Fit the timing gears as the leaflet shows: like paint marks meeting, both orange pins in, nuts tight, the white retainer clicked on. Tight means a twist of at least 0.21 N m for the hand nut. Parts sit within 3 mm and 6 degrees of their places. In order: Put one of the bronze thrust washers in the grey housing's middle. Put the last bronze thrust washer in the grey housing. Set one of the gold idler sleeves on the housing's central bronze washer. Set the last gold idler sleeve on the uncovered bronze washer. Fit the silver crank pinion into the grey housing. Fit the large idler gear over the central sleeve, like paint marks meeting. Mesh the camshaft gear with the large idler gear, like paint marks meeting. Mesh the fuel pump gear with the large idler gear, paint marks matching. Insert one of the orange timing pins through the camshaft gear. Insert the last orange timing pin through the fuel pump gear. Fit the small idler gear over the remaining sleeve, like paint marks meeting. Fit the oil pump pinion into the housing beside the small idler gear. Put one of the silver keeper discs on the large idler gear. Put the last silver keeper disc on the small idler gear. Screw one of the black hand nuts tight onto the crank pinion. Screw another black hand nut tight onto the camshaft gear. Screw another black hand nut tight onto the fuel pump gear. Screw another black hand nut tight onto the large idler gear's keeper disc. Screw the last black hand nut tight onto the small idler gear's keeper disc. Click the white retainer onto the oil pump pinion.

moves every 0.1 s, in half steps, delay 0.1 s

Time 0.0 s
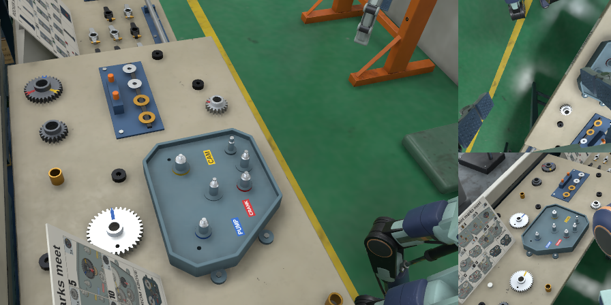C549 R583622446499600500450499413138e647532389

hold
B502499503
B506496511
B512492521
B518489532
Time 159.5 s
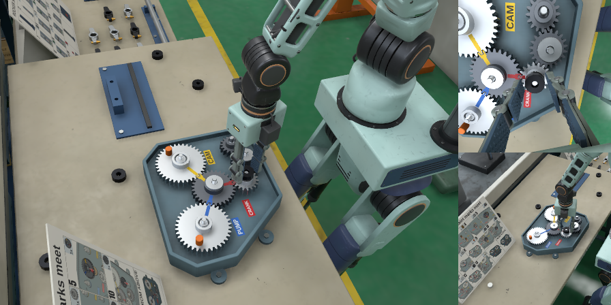C549 R524681396499600500571501570040e568536410

R500500500502400499500
R500498500500438500500
R498496501500480500500
hold
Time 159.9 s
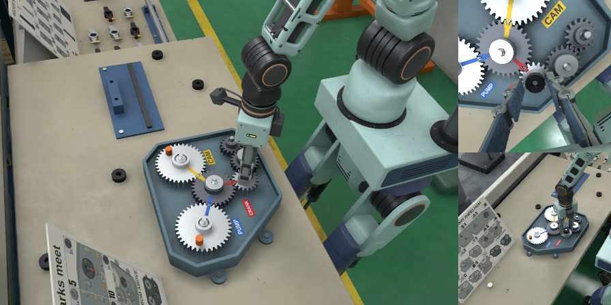C549 R524681396499600500521500598040e567536412

R500498500500500500500
R500500500500500500478
hold
hold
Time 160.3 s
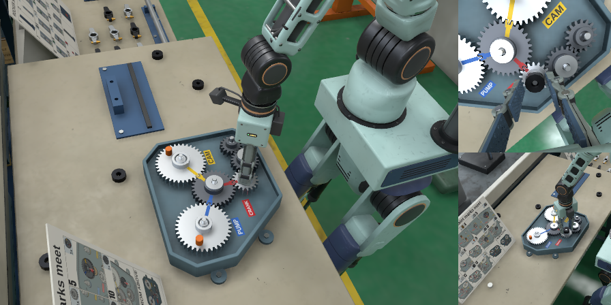C549 R524680396499600501520500598036e567536412

hold
hold
hold
hold
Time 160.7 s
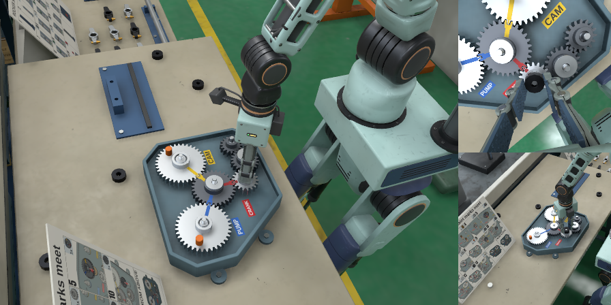C549 R524680396499600501521500598031e567536412

hold
R499500498498546501500
R500500500498590501500
R500500500498606501500
R500500500498606501500
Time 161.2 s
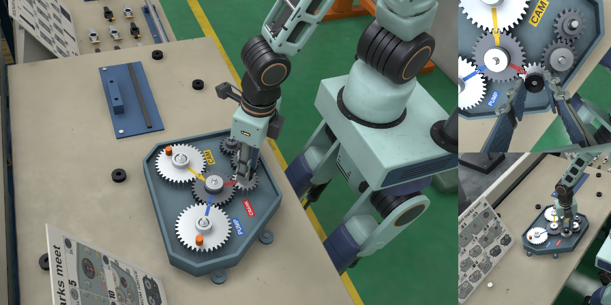C549 R524681396499600501552500585031e567536411

R500500500500608503500
R500500500500606503500
R500500500498608504500
R500500500498608504500e514502485
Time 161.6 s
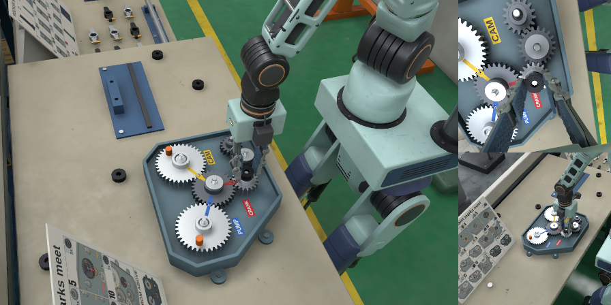C549 R524681396500600501598500521031e568536409

R500500500500606503500
R500500500500606503500
R500500500500608503500
R500500500500606503500
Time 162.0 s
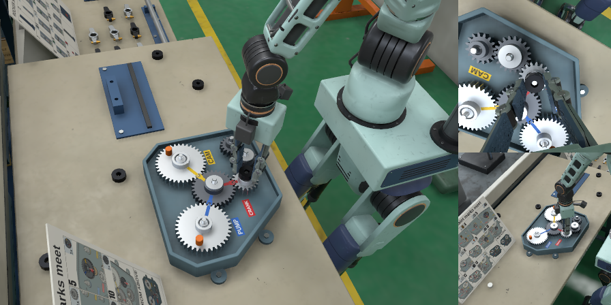C549 R524681396499600500582500443031e570537405

R500500500501606502500
R500500500501606502500e513504473
R500500500500606503500
R500500500500608503500
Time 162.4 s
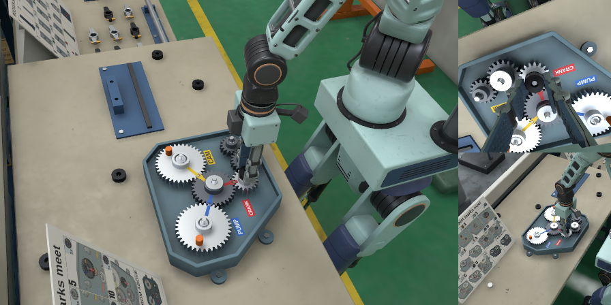C549 R524681396499600500516500401031e572537401

R500500500498606501500
R500500500498606501500e516510464
R500500500498606501500
R500500500500606503500
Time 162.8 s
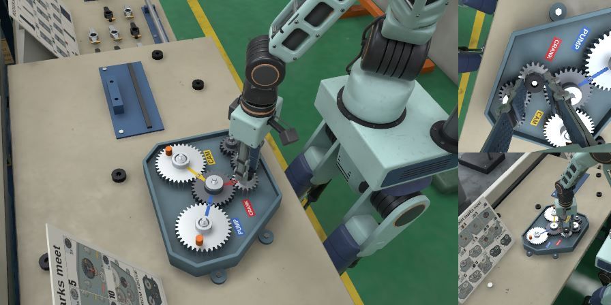C549 R524681396499600500439500421031e575539394

R500500500500608503500
R500500500500608503500
R500500500500608503500
R500498500498606504500
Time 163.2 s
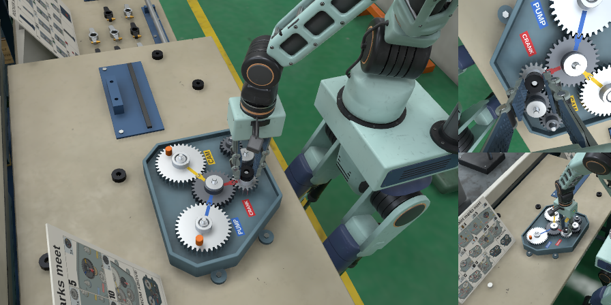C549 R524681396500600501400500491031e578542385

R498498501501606504500e525530447
R498498501501606504500
R498498501502604503500
R498498501501600502500
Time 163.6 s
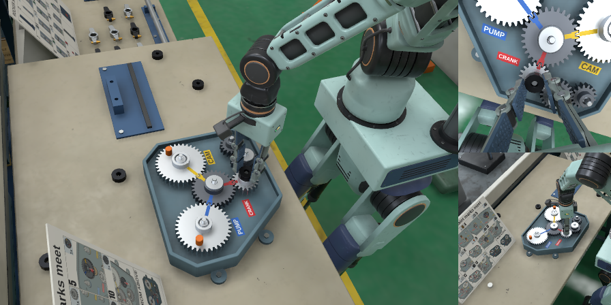C549 R524681396499600500425500566031e582548375

R498498501501560502500
R498498501501522502514
R498498501501504502509
hold
